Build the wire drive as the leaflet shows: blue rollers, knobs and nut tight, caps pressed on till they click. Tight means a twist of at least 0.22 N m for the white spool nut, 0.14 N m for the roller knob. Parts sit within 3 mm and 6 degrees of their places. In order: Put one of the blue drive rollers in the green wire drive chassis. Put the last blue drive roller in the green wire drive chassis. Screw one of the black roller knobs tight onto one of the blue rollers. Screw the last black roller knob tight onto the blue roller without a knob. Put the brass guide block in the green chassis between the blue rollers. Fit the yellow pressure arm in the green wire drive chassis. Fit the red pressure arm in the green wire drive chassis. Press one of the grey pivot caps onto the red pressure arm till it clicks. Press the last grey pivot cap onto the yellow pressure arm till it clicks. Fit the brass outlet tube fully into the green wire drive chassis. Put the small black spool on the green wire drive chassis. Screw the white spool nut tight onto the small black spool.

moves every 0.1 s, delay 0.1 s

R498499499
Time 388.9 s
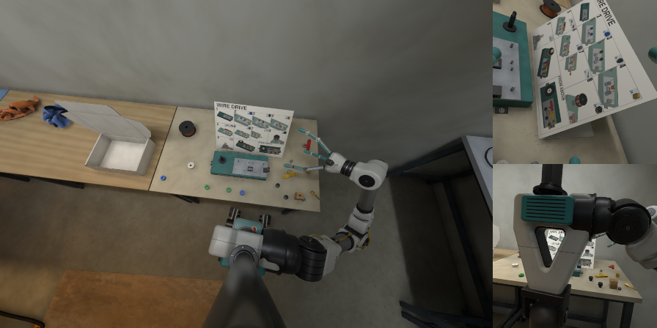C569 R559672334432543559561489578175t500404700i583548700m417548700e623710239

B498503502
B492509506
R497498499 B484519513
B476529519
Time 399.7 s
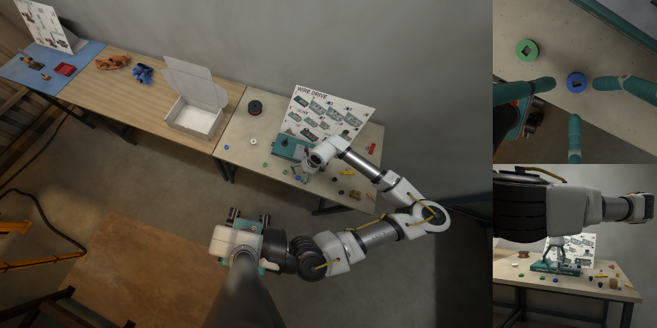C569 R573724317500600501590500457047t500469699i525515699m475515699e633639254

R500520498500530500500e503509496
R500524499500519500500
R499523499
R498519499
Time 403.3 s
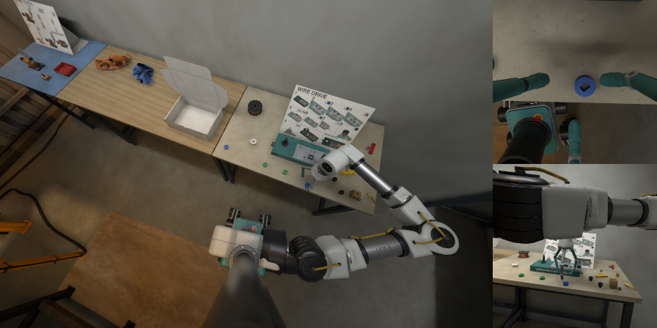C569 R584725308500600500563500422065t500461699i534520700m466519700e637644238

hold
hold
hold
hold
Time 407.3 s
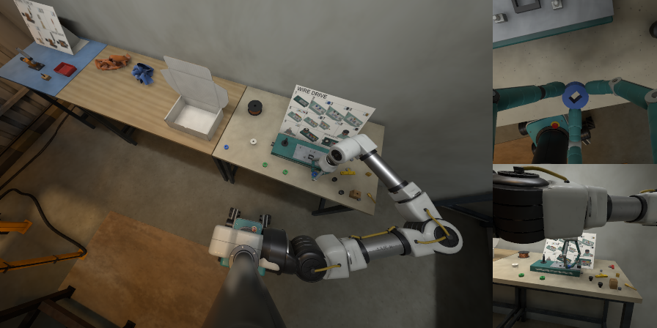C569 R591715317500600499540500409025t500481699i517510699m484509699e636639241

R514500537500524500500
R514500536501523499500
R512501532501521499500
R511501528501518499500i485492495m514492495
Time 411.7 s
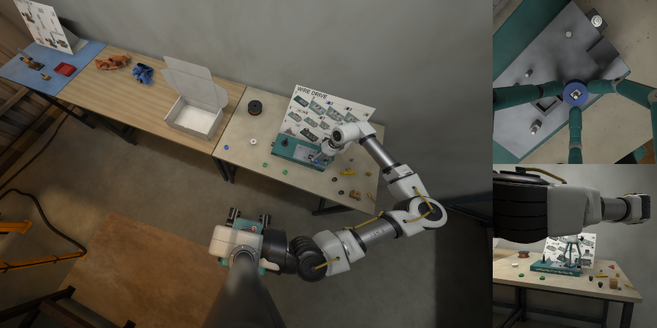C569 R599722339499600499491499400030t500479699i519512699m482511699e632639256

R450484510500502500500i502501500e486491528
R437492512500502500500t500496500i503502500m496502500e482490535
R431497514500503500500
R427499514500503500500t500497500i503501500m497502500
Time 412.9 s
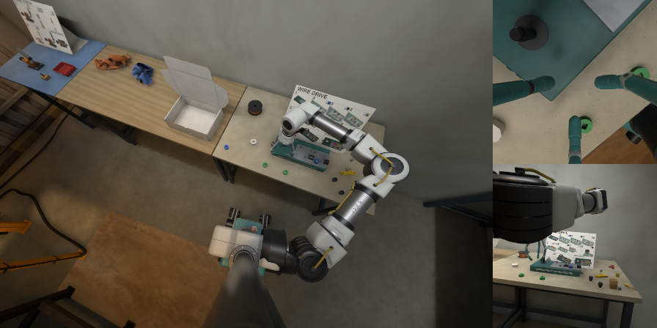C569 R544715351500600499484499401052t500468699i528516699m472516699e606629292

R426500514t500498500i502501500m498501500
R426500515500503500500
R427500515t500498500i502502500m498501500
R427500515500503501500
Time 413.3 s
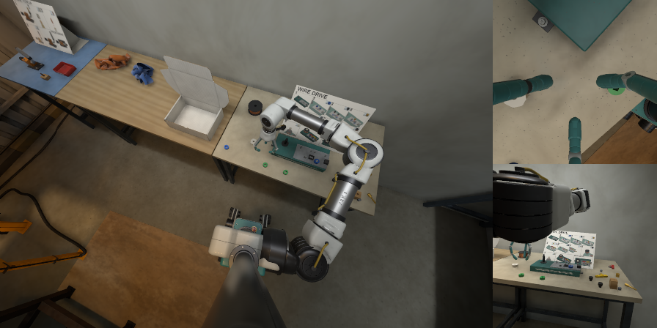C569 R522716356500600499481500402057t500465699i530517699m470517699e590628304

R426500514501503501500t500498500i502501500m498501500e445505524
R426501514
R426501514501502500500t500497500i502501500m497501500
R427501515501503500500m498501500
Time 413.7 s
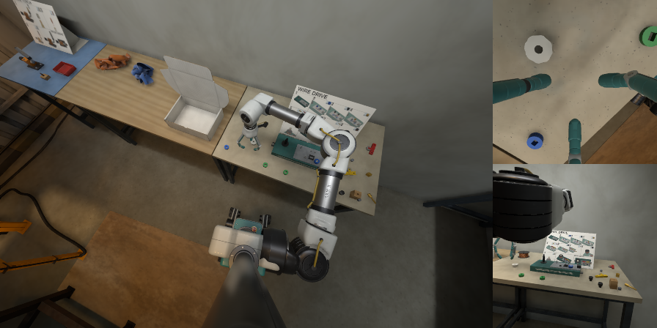C569 R500715361500600499478499402061t500463699i532518699m468519699e571629312

R428501514i502501500m498501500
R432503513501503500500
R438507511
R453516509
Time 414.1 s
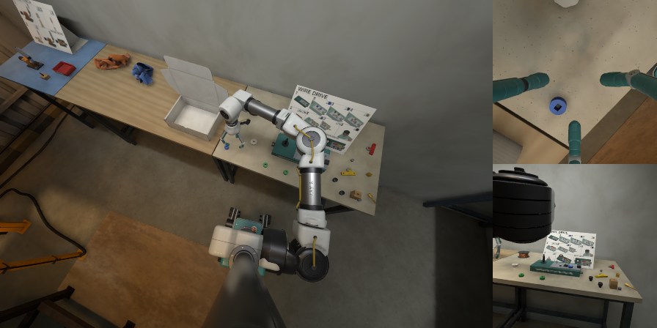C569 R479716366500600499476499403066t500461699i534520699m466519699e550632317

R468523506
R483524503
R492521501
hold
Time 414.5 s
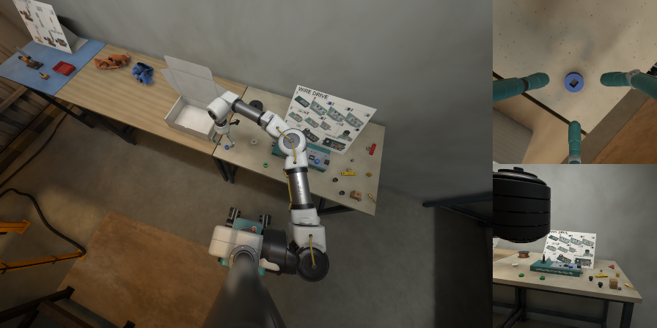C569 R467721368501600499475500403066t500461699i534520699m466520699e538637318

R498507499
hold
R499502499500501500500
R499501499
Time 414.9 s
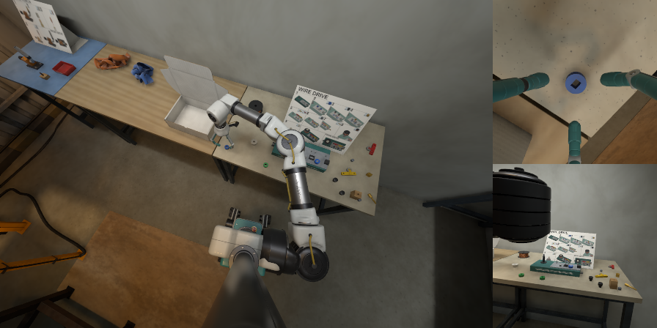C569 R467724369500600500475500403066t500461699i534520699m466520699e538638318

hold
R499501499t500502500i498499500m502499500
R499505499500502500500t500503500i497498500m504498500
R499510499500504500500t500508499i490495499m510495499
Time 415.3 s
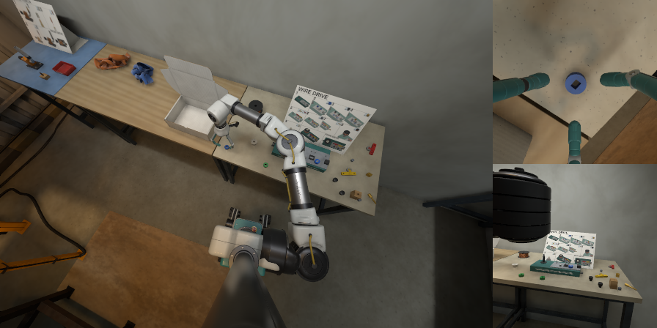C569 R467725369500600500474500403064t500462699i533519699m467519699e538639318

R499518499500506500500t500503500i497498500m503499500
R499524498500507500500t500504501i497498501m503498501
R499525498t500501500i498499500m502498500
R499523499501504500500t500508499i490494498m510494498
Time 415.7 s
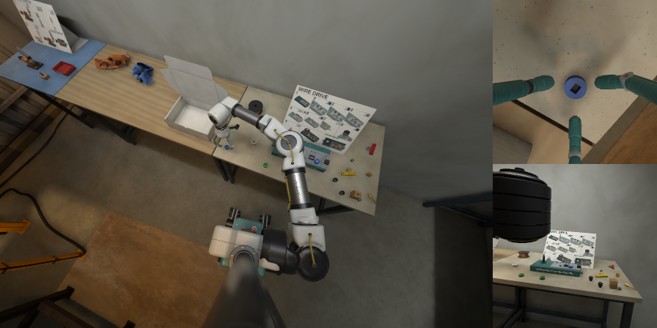C569 R467730368500600500468500405051t500468699i528516699m473516700e537641318

R499518499t500502500i498499500m502499500
R498512499t500506499i494496499m507496499
R499507499t500500501i501500501m500500501
Rt500503501i498499501m503499501
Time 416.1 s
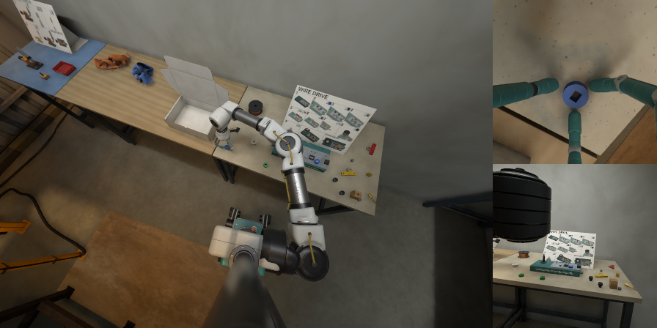C569 R466735368500600500466500406036t500474698i521512698m480511698e537644318

R499502499t500503501i498499501m502499501
Rt500505500i496498500m504498500
Rt500505500i496498500m504497500
Rt500505500i496498500m504497500
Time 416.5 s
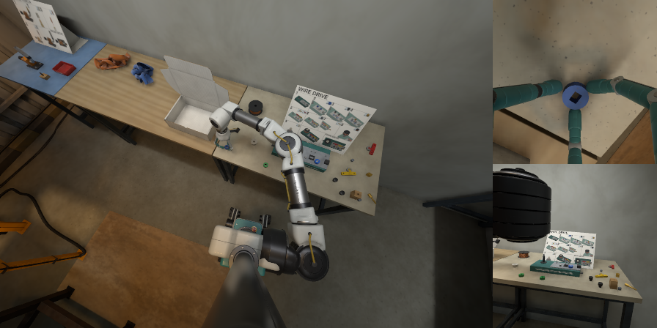C569 R467736368500600500466500406030t500478700i519510699m482510699e537644319

Rt500505500i500501500m500501500
Rt500504498i494497498m506497498
Rt500510496i486492495m514492494
Rt500515494i479487491m522486491
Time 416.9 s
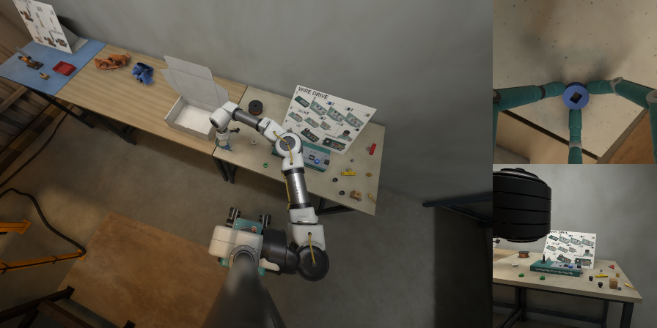C569 R467736368500600500466500406026t500481699i518511699m483510699e537644319

Ri479487491
Ri479488492
Rm521488492
hold
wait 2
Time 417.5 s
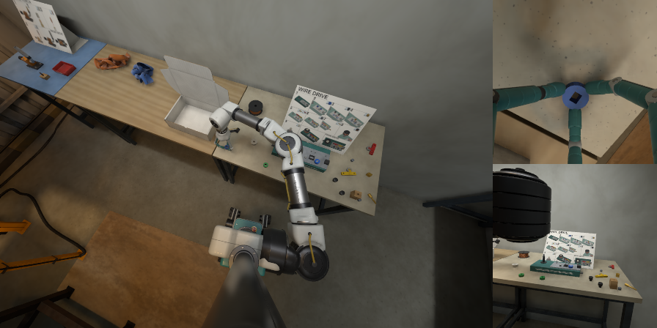C569 R467736368500600500466500406024t500482698i517510699m484509699e537644319

hold
R500500499
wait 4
R499493499
R499484499
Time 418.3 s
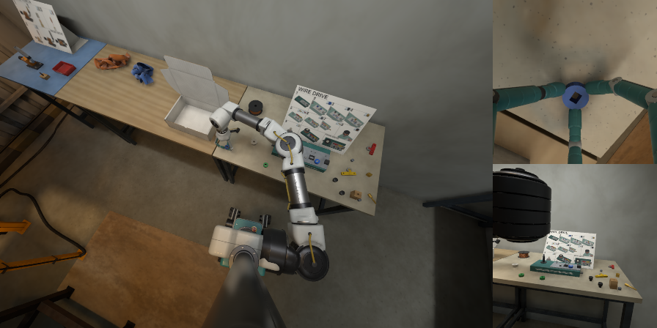C569 R467736368500600500466500406024t500482698i517510699m484509699e538644319

R499472499
R501462498t500514496i478489492
R509454496
R521451494
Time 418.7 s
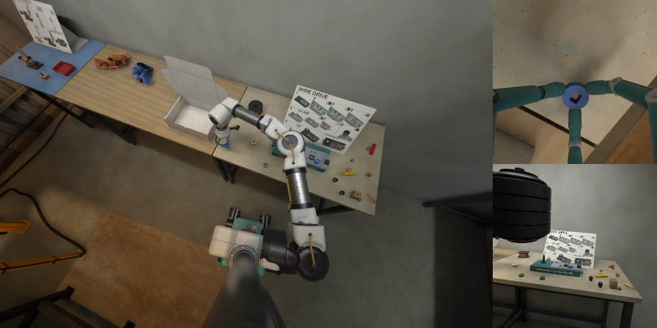C569 R467727368500600500466500406024t500482698i516510699m484509699e538641318

R539461491
R555474488499499500500
R567488485e571486491
R572495484
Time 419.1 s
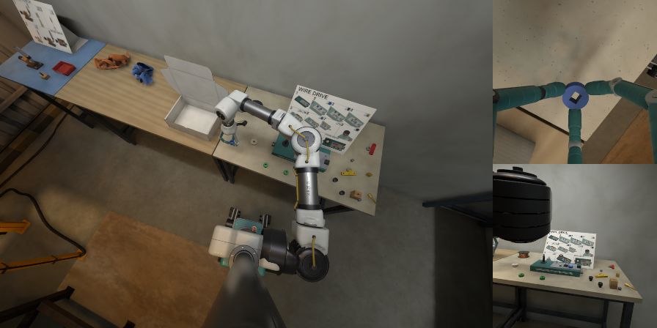C569 R479716366500600501466501406024t500482698i516510699m484509699e550632317

R573498484
R572499483
R572500484
R572500484499499499500
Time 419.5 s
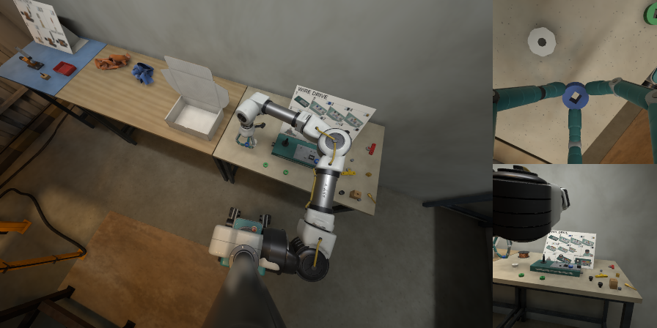C569 R502716362499600500467500406024t500482698i516510699m484509699e571629312

R573500484
R573500484
R573500484
R573500483500499500500m522489492e560506460
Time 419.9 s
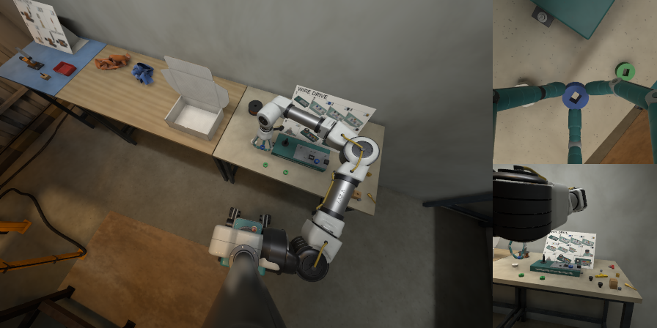C569 R524716357500600500467500405024t500482698i516510699m484509699e590628304

R573500483e556506458
R573500483
R572500484
R572500484
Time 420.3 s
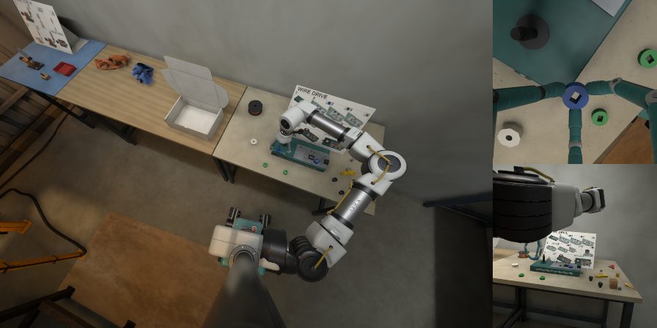C569 R547715352499600500468500405024t500482698i516510699m484510699e607628292

R571500484499499499500
R569500484
R562500486e531511460
R554501488e526510464
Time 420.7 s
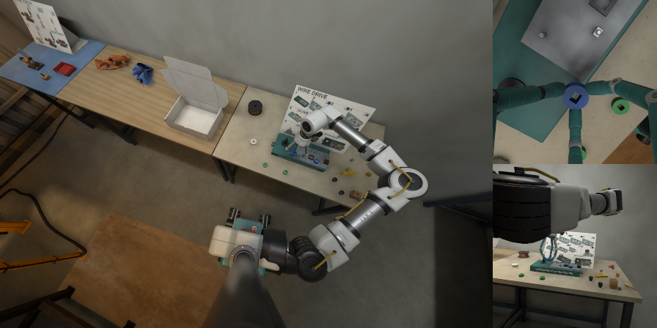C569 R568715348499600500469500405024t500482698i516510699m484510699e619631278

R543501490e519508472
R533503492
R521504495
R511504497
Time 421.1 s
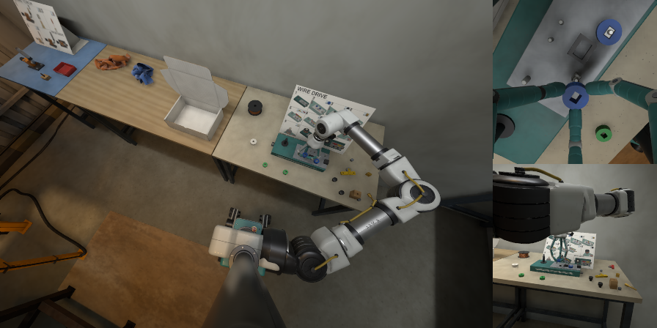C569 R582716345500600500469500405024t500482698i516510699m484510699e625632268

hold
hold
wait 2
R498501499
R498503500500499501500
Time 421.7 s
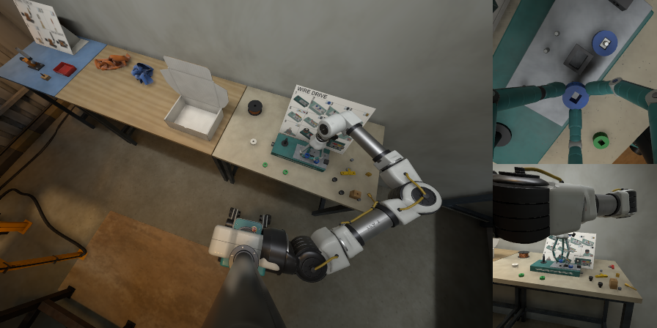C569 R584717344500600500469500405024t500482698i516510699m484510699e626633267

R497505501
R497506502499499502500
R497506502
R498506501
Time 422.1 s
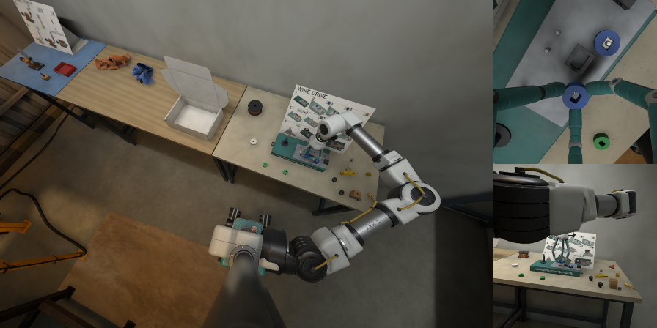C569 R584718345499600499470499405024t500482698i516510699m484510699e626634267

R498506500
R498507499
R498507499
R498507499
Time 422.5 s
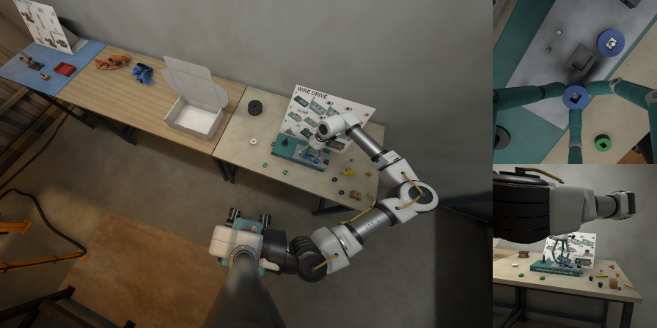C569 R584720345498600499470498405024t500482698i516510699m484510699e626635268

R498507499
R498507499t500513496m522488491
R498507499
R499506499
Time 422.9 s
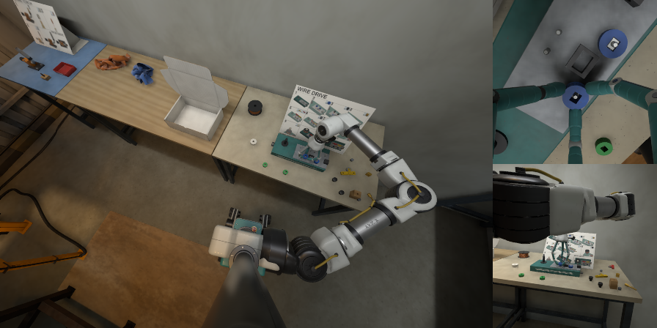C569 R584722345498600499470498405024t500482698i516510699m484510699e626636268

R498506499
R498506499
R498506499
hold
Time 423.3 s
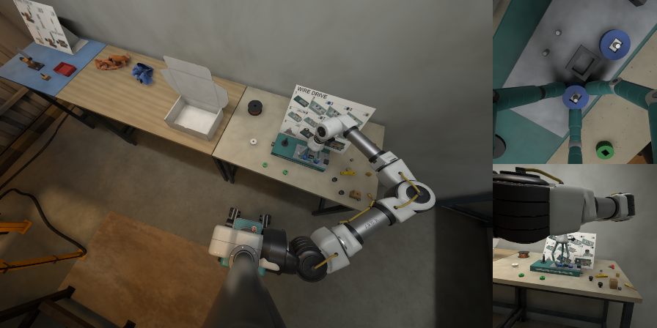C569 R584724345498600499470498405024t500482698i516510699m484510699e626637268

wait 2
R499502499t500507498i489494496m511494496
Rt500499500i500500501m500500501
R499501499i501500500m499500500
R499499499t500499500i501501500m499501500
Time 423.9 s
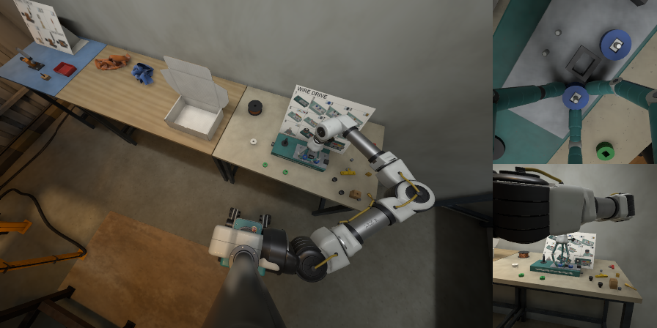C569 R584725345498600499470498405027t500481699i517511699m483510699e626637269

R499494499t500498500i502501500m499501500
R499487498500498500500t500500499i501500500m501500500
R504478494500493500500t500497500i503501500m498501500
R510473489500485500500t500498500i502501500
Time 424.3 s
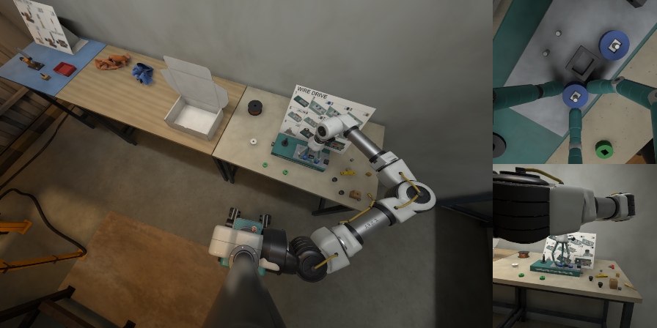C569 R584723345498600499471498404030t500479698i519511699m482511699e626636268

R520476482501475500500t500495501i504502500m495503500
R528484476501465500500m496502500e516504467
R534492471501458500500t500495501i504502501m495502500e518507461
R537497469501454500500
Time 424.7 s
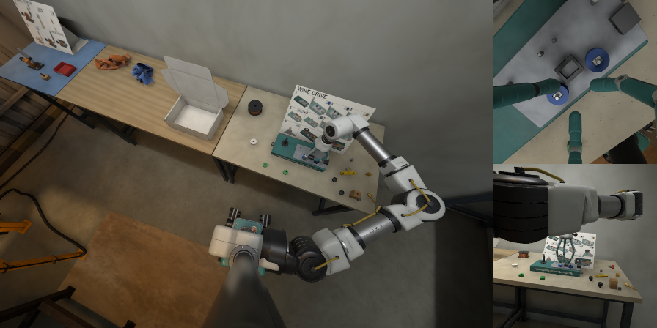C569 R591716340498600499497499400040t500474699i523513699m477514699e629636262

R538499468501452500500t500495500i504502500m496502500
R539500467501451499500t500497500i502501500m498501500
R540500467501451499500t500496500i503502500m497502500
R539500467500451499500
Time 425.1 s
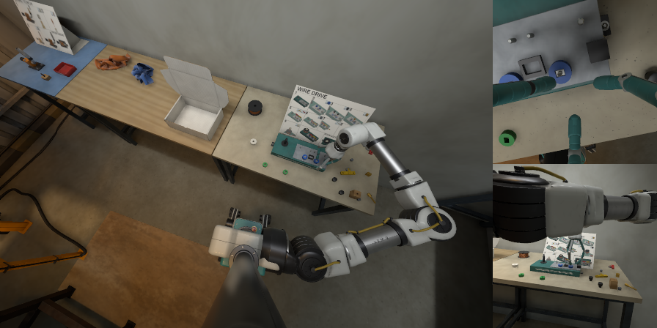C569 R603716331499600500546500411049t500469699i527515700m473515700e634638249

R540500467500450499500t500496500i503502500m497502500
R539500467500451499500t500498500
R537501469500453499500t500497500i503502500m497502500
R533502471500457500500i503501500
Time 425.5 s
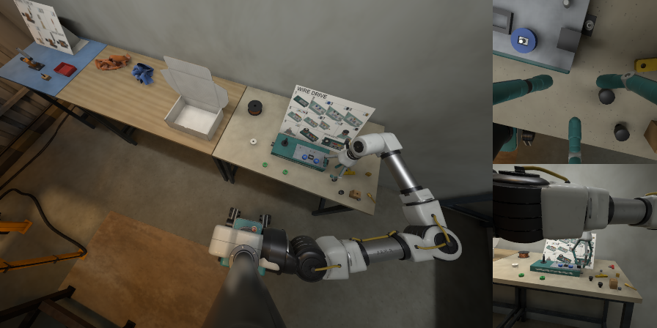C569 R615716321500600500584500446057t500465699i530517700m470517700e638643236

R528506476500464500500t500498500i502501500m498501500
R522512480500471499500
R514515487500481499500
R506515492500489499500
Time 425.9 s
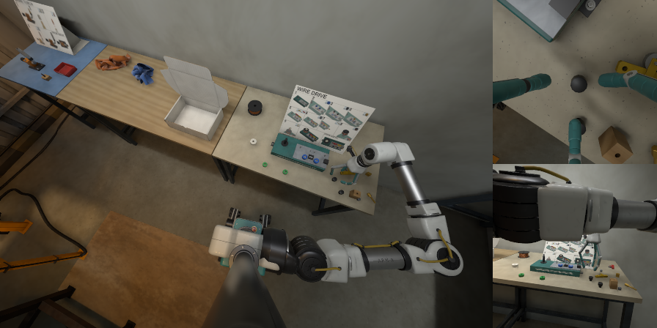C569 R624718314500600500598500481061t500463699i532518700m468519699e638647226

R502511497
R499506498500498500500
hold
R498501499
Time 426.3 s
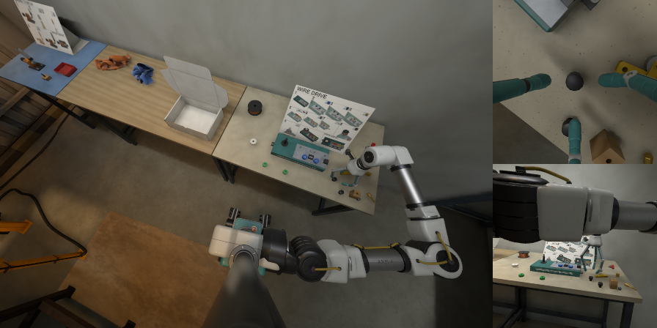C569 R626722313500600500599500487061t500463699i532518700m468519699e639649224

hold
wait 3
R497499500
hold
hold
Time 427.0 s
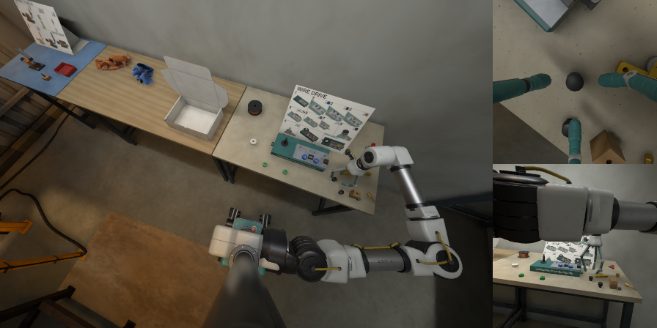C569 R625722313500600500599500487062t500463699i532518700m468519699e639649224

hold
hold
R498501499500494500500t500501500m501500500
R498502499500487500500t500502500i497499500m502499500
R498503499500477500500t500503499i496498499m504498499
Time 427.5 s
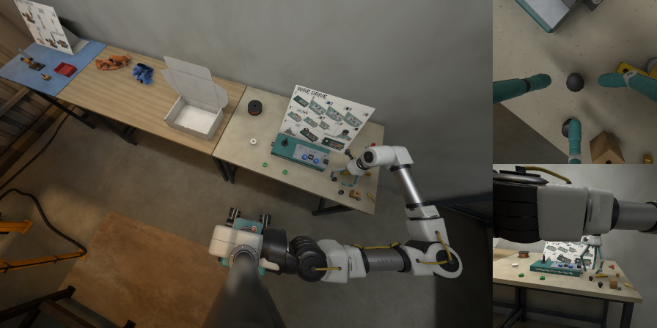C569 R625722313500600500599500490061t500463699i532518700m468519699e639649224

R498504499500470500500t500508499i490494498m510494498
R498504499500465500500t500503500i498498500m503498500
R498505500500462500500t500503500i496497500m504498500
R499505500500461500500t500500501i501501501m499500501
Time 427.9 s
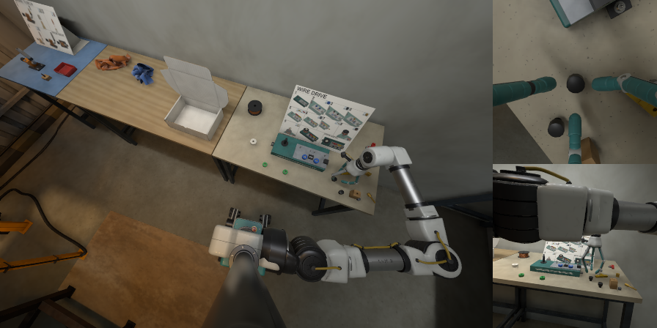C569 R625723313500600500598500520047t500469699i525514699m475515699e639649224

R499507500500462500500t500502500i497498500m503498500
R498511499500465500500t500508499i490495498m510494498
R498516499500470500500t500500501i500500501m500500501
R498521499500479500500t500505499i495497499m505497499
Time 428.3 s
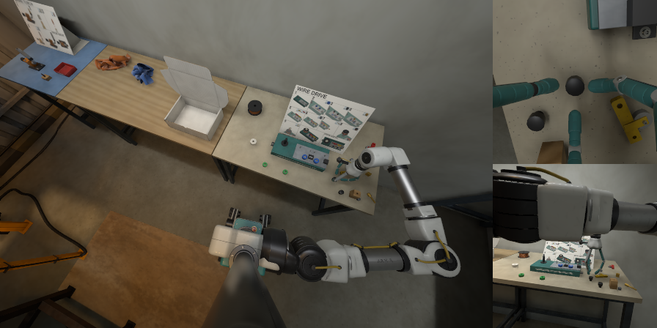C569 R625726313500600500582500557033t500475698i519511698m481511698e639650224

R498524499t500498500i505503501m495503501
R499521499
R498515499t500500501i499500501m501500501
R498508499t500503501m503498501
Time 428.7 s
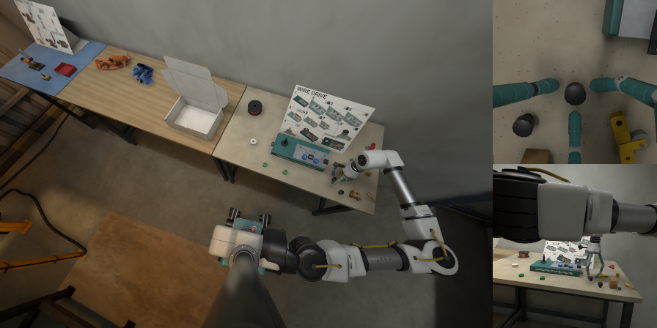C569 R625732313500600500574500568041t500473699i523513699m477513699e639651224

Rt500504500i496498500m504498500
Rt500505500i496497500m504497500
Rt500505500i496497500m505497500
Rt500504500i496497500
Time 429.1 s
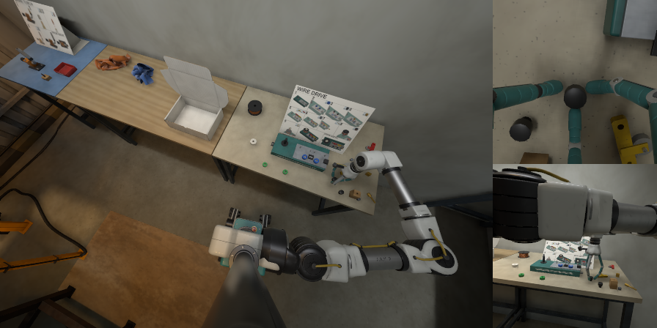C569 R625734313500600500574500568028t500479699i517510699m483510699e639651225

Rt500505500i496498500m505498500
Rt500505500i500501500m501500500
Rt500503499i495497498m506497498
Rt500508497i486492495m514492495
Rt500512495i480488492m519488492
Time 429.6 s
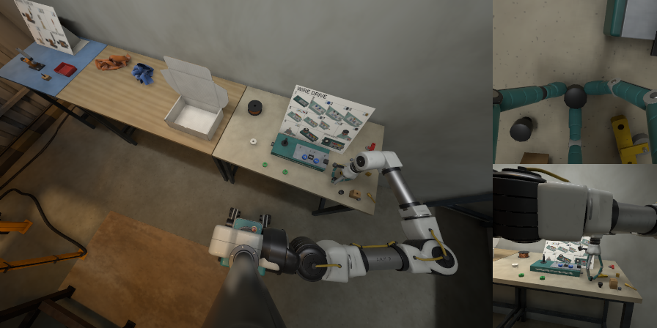C569 R625734313500600500574500568023t500483699i516509700m485509700e639651225

hold
hold
Rt500513496m519490492
Ri481489492
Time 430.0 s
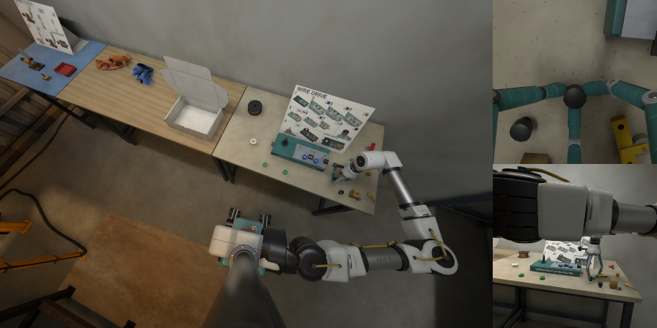C569 R625734313500600500574500568021t500483699i515508699m486508699e639651224

hold
Rt500514496i479489492m520489492
hold
Rt500514495i479488491m521489491
R498499499
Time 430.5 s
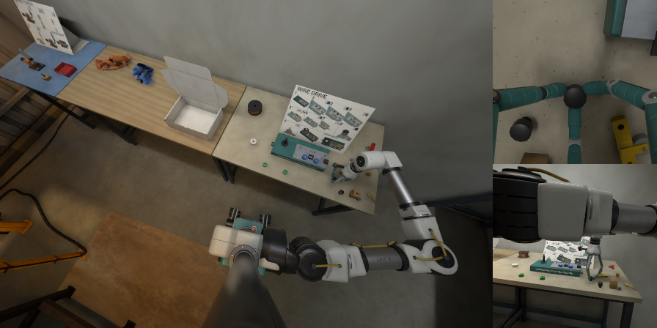C569 R625734313500600500574500568020t500483699i515508699m486508699e639651224

R498492499
R498484499
R498471499
R497462501500499500500
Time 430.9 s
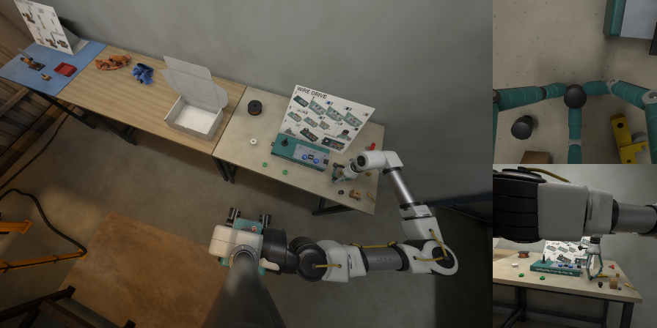C569 R625732313500600500574500568020t500483698i515508699m486508699e639651224

R489454507500495500500
R479452514500489500500
R467461523500483500500
R458475529500478499500
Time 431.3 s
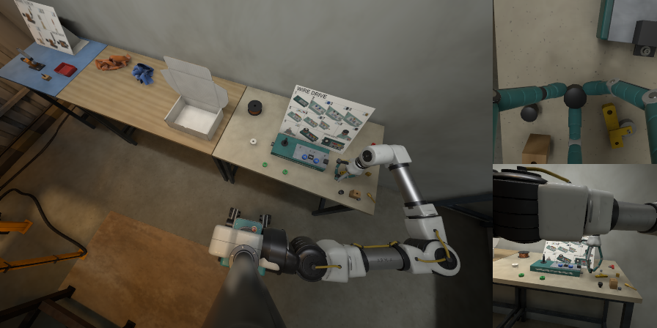C569 R623720315500600500571500570020t500483698i515508699m486508699e638649226

R452488534500475499500e494487548
R450495536499474500500i478489491e492487550
R449498536500473500500
R449499536500473500500
